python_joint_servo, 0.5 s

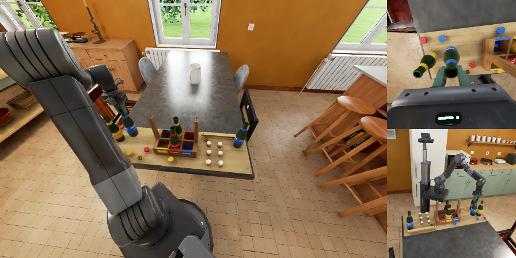R joints 17 41 69 0 70 39, 586 -225 265, 0 0 -100, -83 -56 0, 28. Torso joints 484. Base. Head -49 48. Camera -115 -60 763, 44 -50 -74, -75 -66 0
arm.servo_j([0.291, 0.718, 1.203, 0.002, 1.221, 0.679])
arm.gripper.move(0.028)
torso.move(0.484)
base.move(0.000, 0.000, 0.000)
head.move(-0.853, 0.838)

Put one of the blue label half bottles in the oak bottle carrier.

arm.servo_j([0.464, 0.630, 1.173, 0.002, 1.335, 0.629])
arm.gripper.move(0.016)
head.move(-0.850, 0.837)
